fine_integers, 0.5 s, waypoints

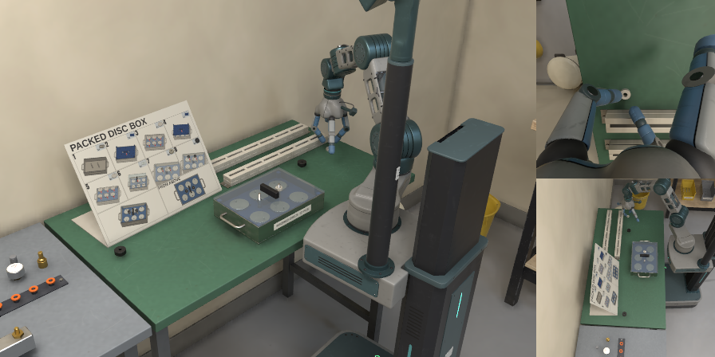R 475 -359 46, 0 0 -100, 76 64 0, 24, tips 0 -22 157, 124 0 138, 0 21 158, -124 0 138. Base. Camera -650 1221 1022, 57 -64 -51, -74 -67 0
47501,-35913,4623,13239,28490,47,2403,0,-2161,15713,12423,0,13783,0,2141,15753,-12443,0,13774,0,0,0

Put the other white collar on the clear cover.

47513,-35946,2149,13221,28488,40,2448,0,-2168,15711,12443,0,13759,0,2131,15756,-12437,0,13783,-1,4,1
